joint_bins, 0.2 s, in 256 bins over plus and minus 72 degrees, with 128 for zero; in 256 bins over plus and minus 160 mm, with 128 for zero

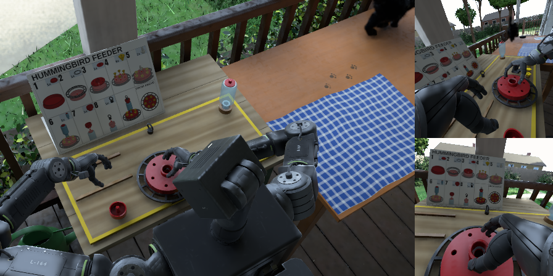R joints 55 50 -89 127 8 -65 125, 461 -82 79, 20 52 -83, 93 -36 1, 57, tips 13 4 105, 20 73 105, 5 74 105, -8 34 54, -18 33 48. L joints 97 58 -113 108 120 -33 -1, 470 128 173, -32 -39 -87, -77 64 0, 50, tips 13 -8 104, 20 -71 105, 5 -70 105, -8 -34 55, -18 -33 50. Torso joints 759. Base. Camera -196 277 1281, 47 -36 -81, -51 -85 8

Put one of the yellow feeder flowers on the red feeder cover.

128 128 128 128 128 128 128 177 128 128 128 128 128 128 128 128 128 128 128 128 128 128 130 128 128 128 128 128 128 128 158 128 128 128 128 128 128 128 128 128 128 128 128 128 128 128 128 128 128 128
